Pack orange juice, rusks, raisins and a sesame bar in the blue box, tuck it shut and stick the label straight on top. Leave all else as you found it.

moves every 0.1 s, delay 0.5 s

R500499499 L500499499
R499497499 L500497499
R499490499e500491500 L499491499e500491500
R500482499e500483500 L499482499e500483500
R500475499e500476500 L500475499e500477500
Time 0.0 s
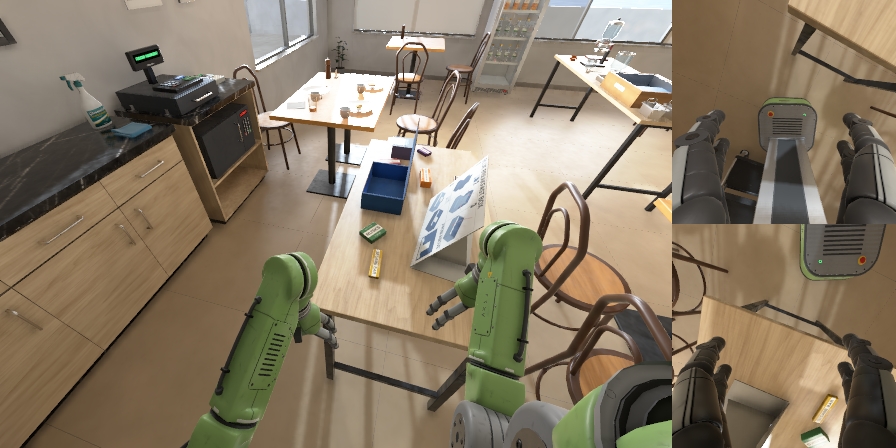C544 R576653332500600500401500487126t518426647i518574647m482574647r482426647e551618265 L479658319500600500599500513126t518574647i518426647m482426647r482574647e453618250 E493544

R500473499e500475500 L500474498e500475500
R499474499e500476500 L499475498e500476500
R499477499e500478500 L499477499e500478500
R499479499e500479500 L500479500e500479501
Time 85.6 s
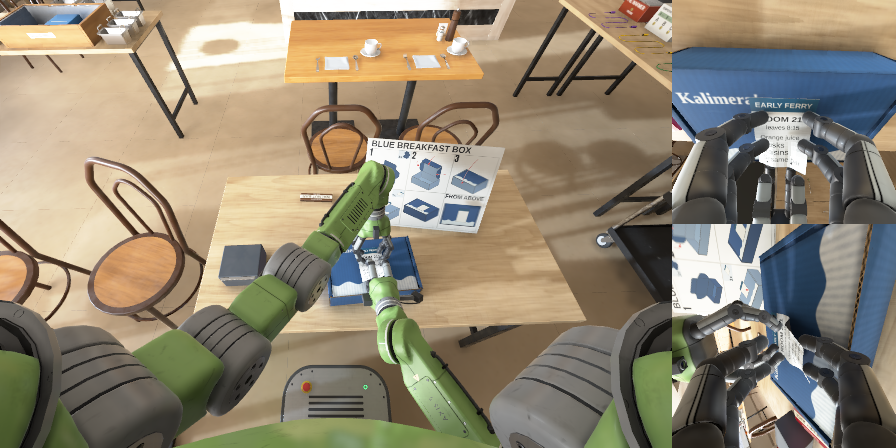C557 R526677327493557582505582443034t519475647i518525647m482532646r482476647e571630212 L525682342504594467599499510037t519528647i518475646m482475647r482525647e481615298 E500557

R501499489m500495500 Lt501504501
R500498488m500495500e514499499 Le500501500
R500497485 Lt501503501i500490503
R500497488 Lt500502501
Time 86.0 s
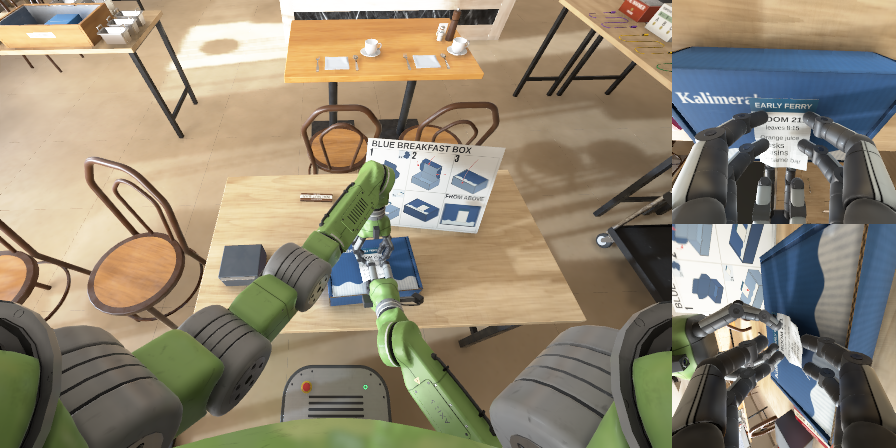C557 R526677325494557582505582444034t519475647i518526647m482531646r482476647e574629211 L525681342504594467599499511038t518528647i518474646m482475647r482525647e482615298 E500557

R500498495
Lt500501501
Li500491503
Lt501500500
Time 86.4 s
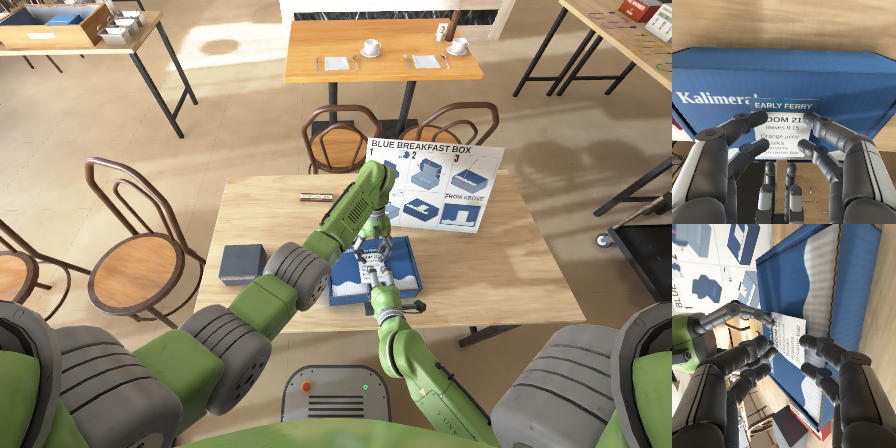C557 R526675320493557582505582443033t519475647i518525647m482526647r482476647e580627210 L525681343504594467599499510038t518528647i518474646m482475647r482525647e482614299 E500557

hold
Lt501499500i500492503
R499500501
Lt500498500
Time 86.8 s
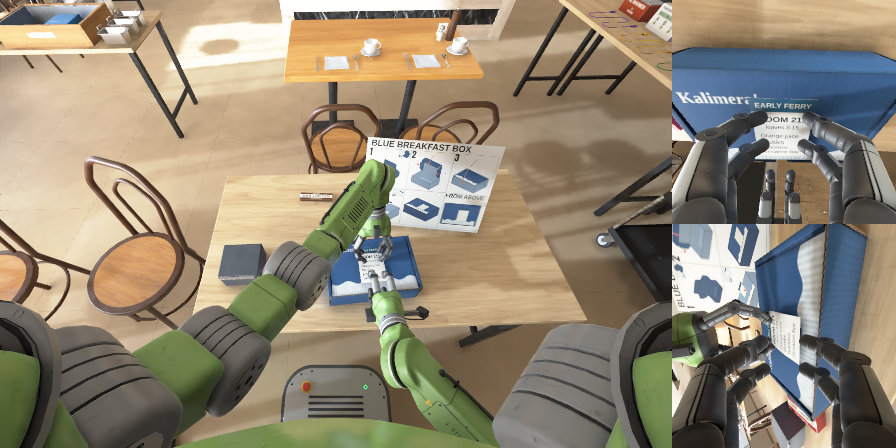C557 R527675318493557582505582443033t519475647i518525647m482525646r482476647e582626211 L525681343504594467599499510038t518528647i518474646m482475647r482525647e481613299 E500557

R498500501
Lt500498499i500493503
R499500501 Lt500497499
R498501497499500499500t500497500i500503500m500503500r500496500 L496506496
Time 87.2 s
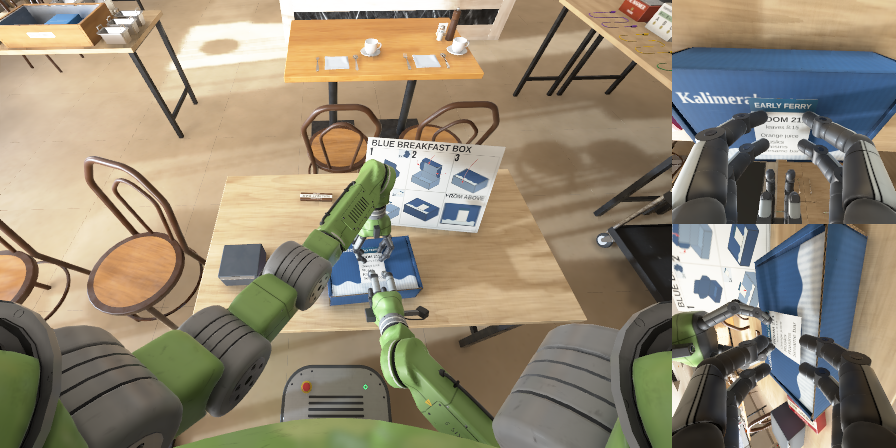C557 R527675318493557582505582443033t519475647i518525647m482525646r482476647e582626211 L525681343504594467599500510038t519527647i518474647m482475647r482525647e482613299 E500557

R494502484496500499500 L497498496i500493503
R490502471492499499500r500497500 L498491492
R488502460490499499500m500501500 L500492480
R485502453489500499500 L501495468t500501500i500504498
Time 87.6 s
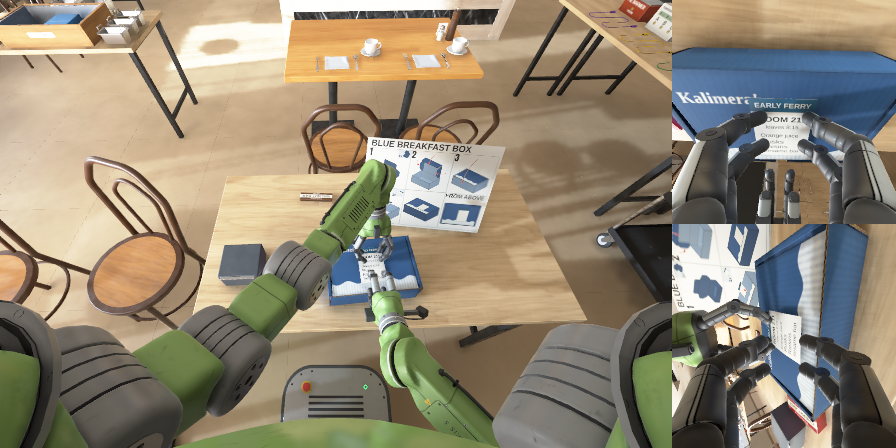C557 R526675318493557582505582443033t519475647i518525647m482525646r482476647e581626211 L525681343503594467599500510037t518526647i518474647m482475647r482525647e482613299 E500557

R484503450488500499500 L501499460i500506497
R484504452488500498500 L502500461i500506497
R487504460489500498500 L501503470
R489503470491500499500 L500506480
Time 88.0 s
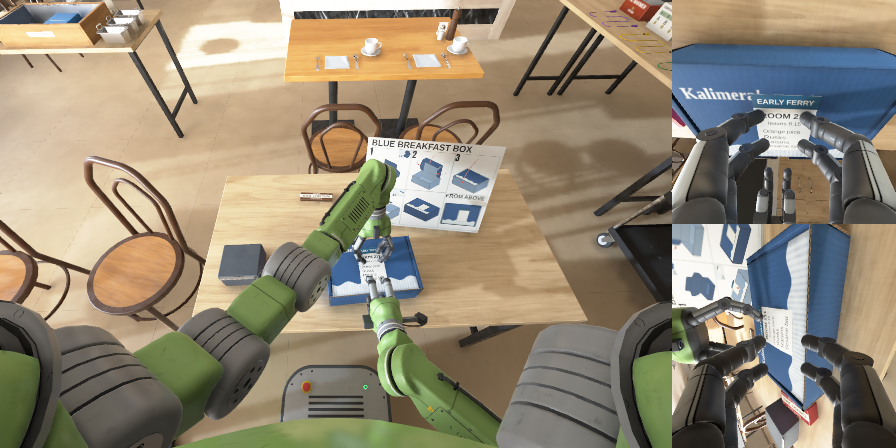C557 R524676309493564577506577437039t519473647i518528647m482528647r482472647e593624221 L524678339503594466599500510040t518524646i518468649m482475647r482525647e480614294 E500557

R494502484 L500510490i500501500
Re497516504 L500511496
R500500498
L499504501
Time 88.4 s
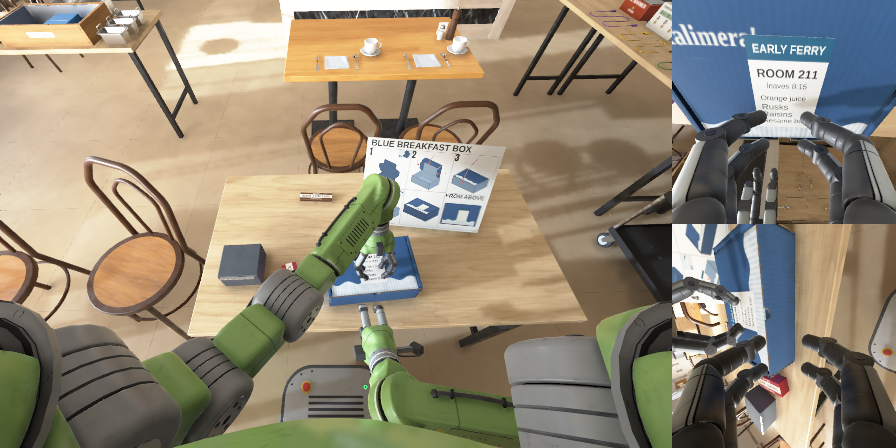C557 R519677292494574567507568427039t519472647i518528647m482528647r482472647e599623243 L525678326504594467599500510036t518525646i518473647m482475647r482525647e477619285 E500557

L498504510
L496503519t500500501i500502501
L496503524
L496503525
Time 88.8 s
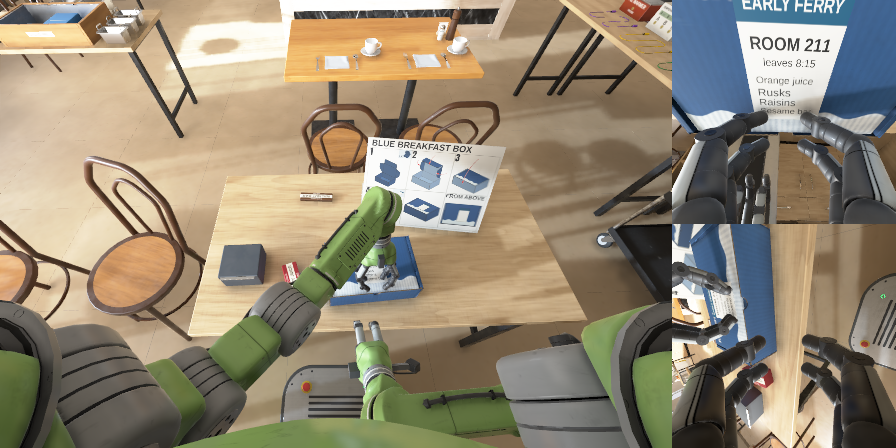C557 R517678284494579562508562422039t519472647i518528647m482528647r482472647e597624251 L526681321504594466599500510035t518525646i518474646m482475647r482525647e477622282 E500557

L496503524
L495504523
L495504524t501502501i500498502
L495504523i500497502
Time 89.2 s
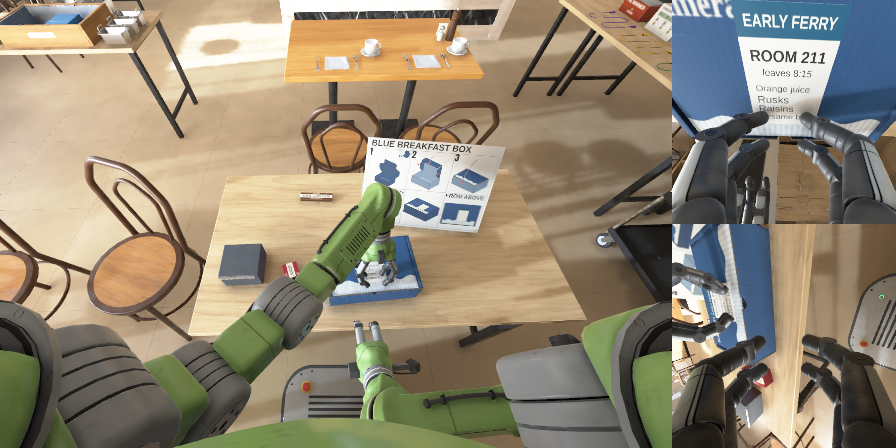C557 R517678284494579561508562422039t519472647i518528647m482528647r482472647e597624252 L526681326503594466599500510033t518525646i518476646m482475647r482525647e478621286 E500557

L495504523i500496502
L495502521t501496500i500502501m500504500r500496500
L496495510t500494500i500504501m500505500r500495500
L498491497i500505500m500506500r500494500
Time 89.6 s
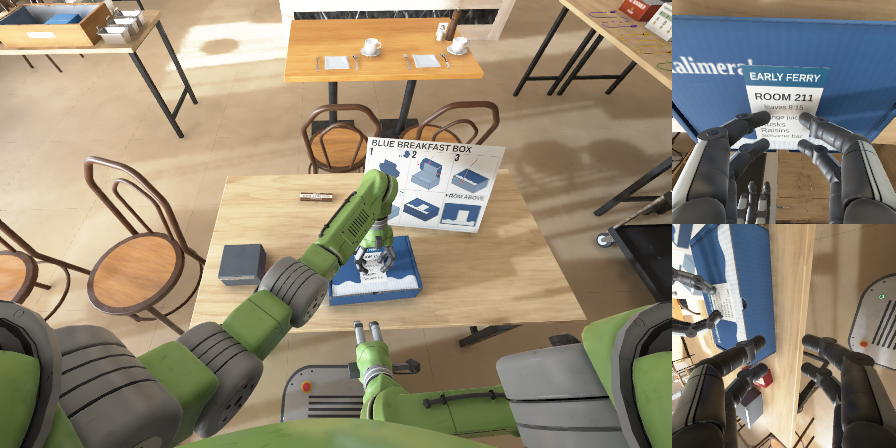C557 R517678284494579561508562422039t519472647i518528647m482528647r482472647e596624251 L525681335504594466599500510030t518524647i518477646m482475647r482525647e480616293 E500557

L500492482t500494500i500506500m500506500r500494500
L501496470t500494500i500506500m500506500r500494500
L501499464t500494500i500506500m500506500r500494500
L502500465t500494500i500506500m500506500r500494500
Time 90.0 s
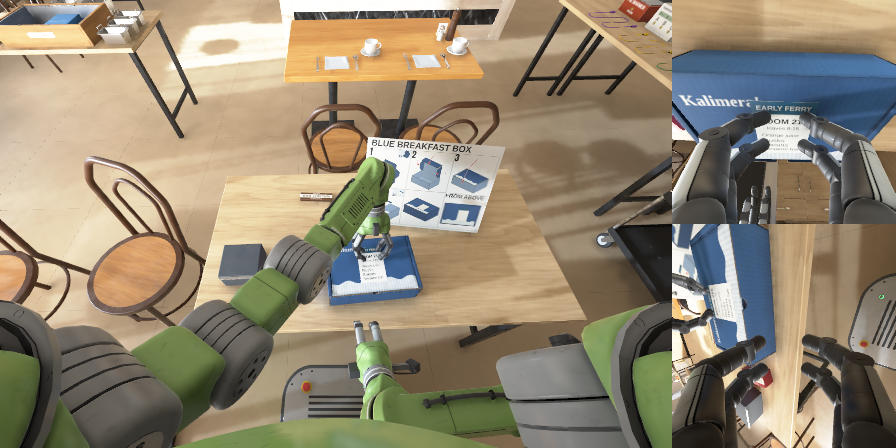C557 R517678284494579561508562422039t519472647i518528647m482528647r482472647e596624251 L524680345503594465599500510029t518523647i518478647m482477647r482523647e482611302 E500557

L502502466t500494500i500506500m500506500r500494500
L501503469t500494500i500506500m500506500r500494500
L501504475t500494500i500506500m500506500r500494500
L501505482i500506500m500506500r500494500
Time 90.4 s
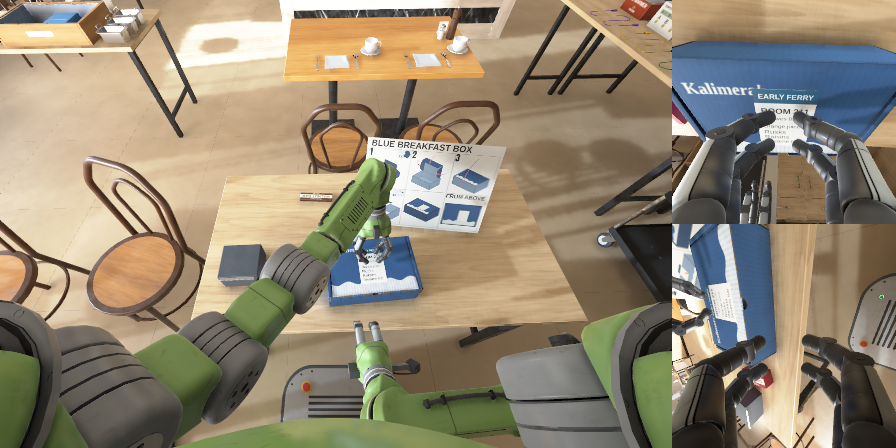C557 R517678283494579561508562422039t519472647i518528647m482528647r482472647e596624251 L525678336504594466599500510014t518515647i518485647m482484647r482517647e479616291 E500557

L500509490t500492496i500512494m500512495r500488495
L499509500t500481490i500527485m500525486r500475486
L497506511t500490495i500514493m500513494r500487494
L496505520t500485493i500521490m500520490r500480490
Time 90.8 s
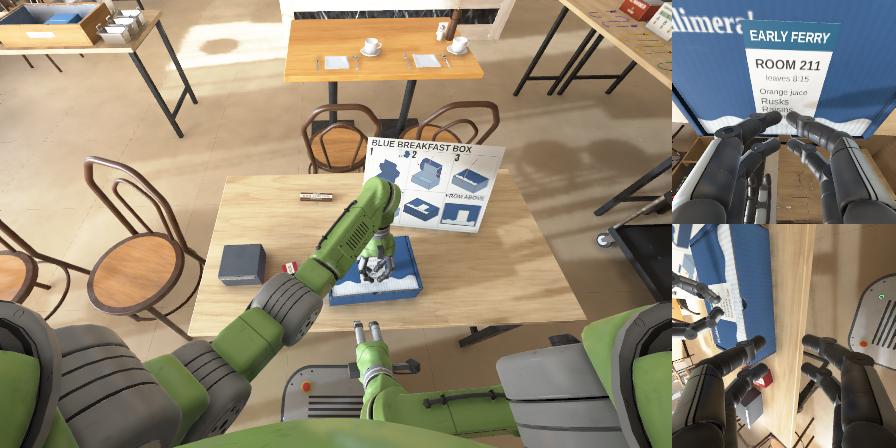C557 R517678283494579561508561421039t519472647i518528647m482528647r482472647e596624251 L526679323504594466599500510000t518508647i518491647m482490647r482510647e476621282 E500557

L496504524t501475485i500535477m500533477r500467477
L496504526t501470480i500542469m500540469r500460469
L495504526
L495504525
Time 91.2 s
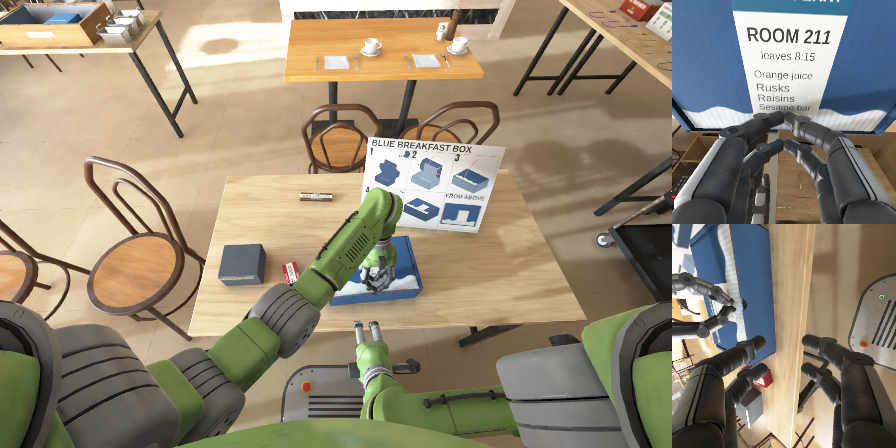C557 R517678284494579561508562422039t519472647i518528647m482528647r482472647e597624251 L526681321504594466599500510000t518505646i518494646m482495646r482505646e476622282 E500557

L495504525i500541469
L495504525
L495504525
L495500522t501472481i500539470m500537471r500462471
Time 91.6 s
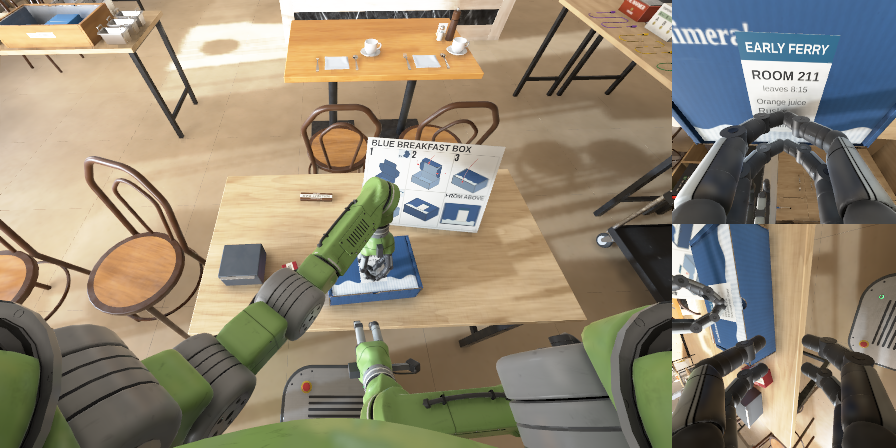C557 R517678284494579561508562422039t519472647i518528647m482528647r482472647e596624251 L526681331504594466599500510000t518504646i518495646m482495646r482505646e479618291 E500557

L495486514t501485490i500525484m500523484r500477484
L492472507t500506498i500499497m500498497r500502497
L479465505t500518501i500483501m500483501r500517501
L464468504t500517501i500482501m500482502r500518502
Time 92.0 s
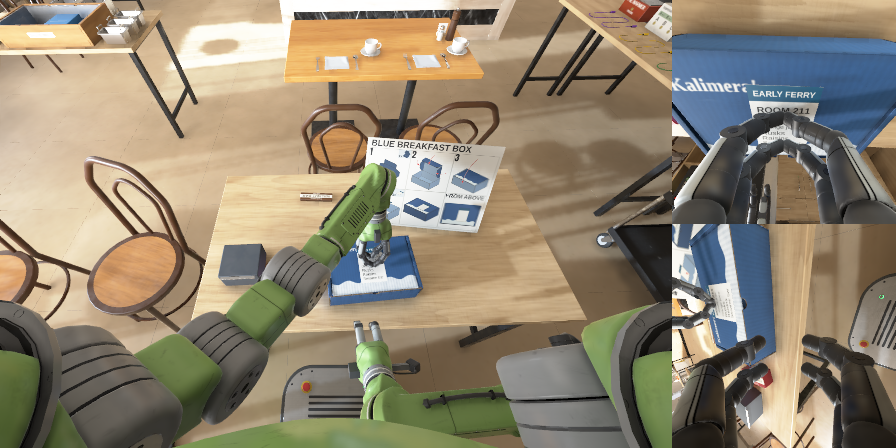C557 R517678284494579561508562422039t519472647i518528647m482528647r482472647e596624251 L525681342504594466599500510000t518504646i518495646m482495646r482505646e482612300 E500557

L453476504
L448484506
L446488507
L448488508m500499500r500501500
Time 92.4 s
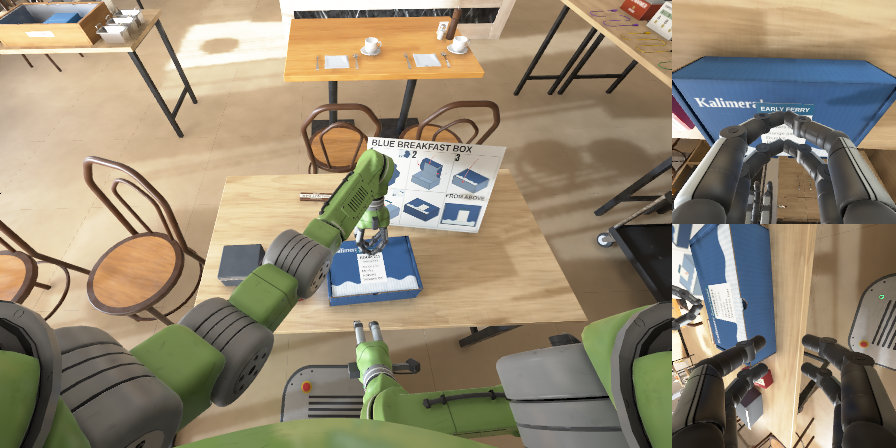C557 R516678283494579561508561421039t519472647i518528647m482528647r482472647e596624250 L522673346504594466599500510000t518508645i518495645m482494644r482506644e480608300 E500557

L454489506
L463491504
L479495501
L493498500
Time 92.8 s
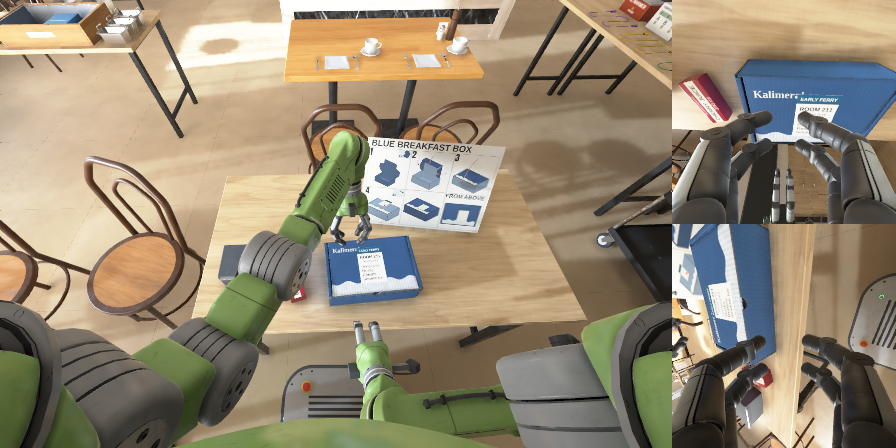C557 R517678283494579561508562422039t519472647i518528647m482528647r482472647e596624251 L506665349504594467599499511028t518523647i518478646m482478647r482522647e472605299 E500557

hold
hold
hold
hold
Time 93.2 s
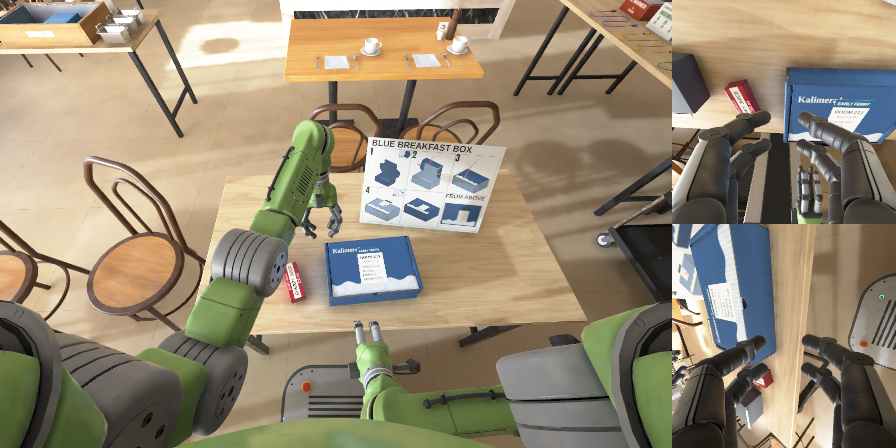C557 R517678283494579561508562422039t519472647i518528647m482528647r482472647e597624251 L486660352504594466599499511030t518523647i518477646m482477647r482523647e463600298 E500557

R499499498
R499499497
hold
hold
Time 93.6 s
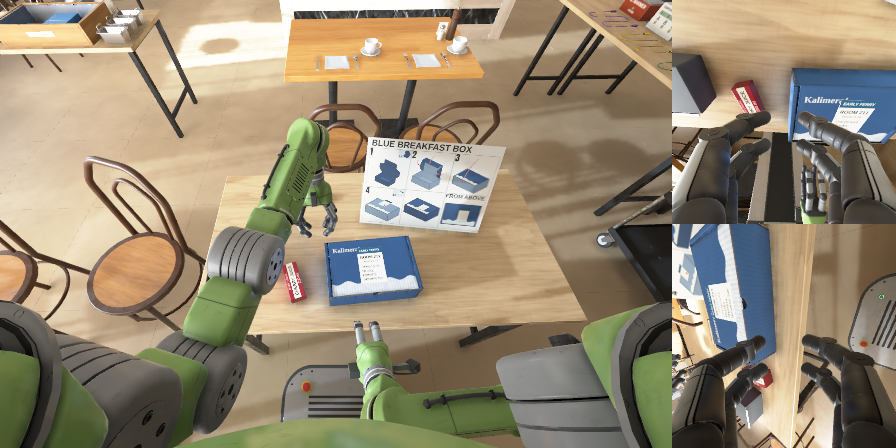C557 R517678283494579561508562422039t519472647i518528647m482528647r482472647e596624251 L485660352504594466599500510030t518523647i518477646m482477647r482523647e463600299 E500557

hold
hold
hold
hold
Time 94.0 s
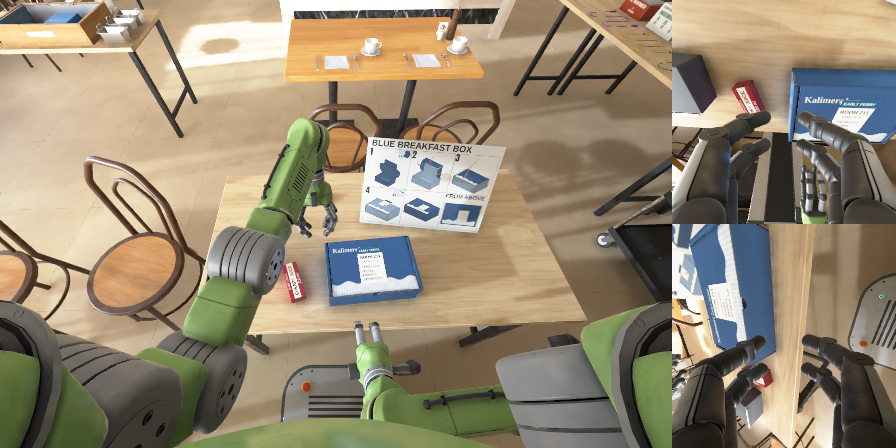C557 R517678283494579561508562422039t519472647i518528647m482528647r482472647e597624251 L485660352504594466599500510030t518523647i518477646m482477647r482523647e463600299 E500557

hold
hold
hold
hold
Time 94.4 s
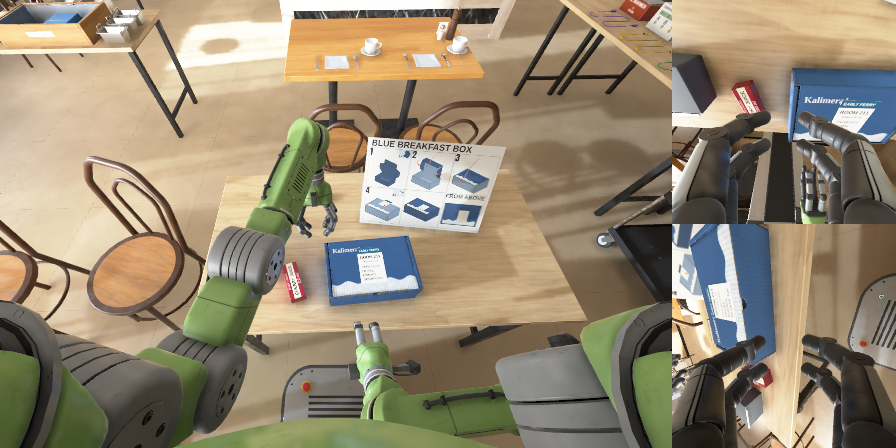C557 R517678283494579561508562422039t519472647i518528647m482528647r482472647e596624251 L485660352504594466599500510030t518523647i518477646m482477647r482523647e463600299 E500557

hold
hold
hold
hold
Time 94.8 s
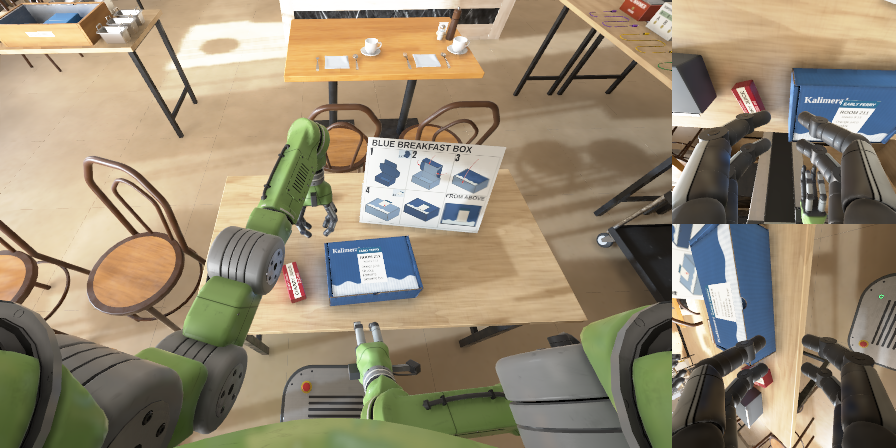C557 R517678283494579561508562422039t519472647i518528647m482528647r482472647e596624251 L485660352504594466599500510030t518523647i518477646m482477647r482523647e463600299 E500557

done
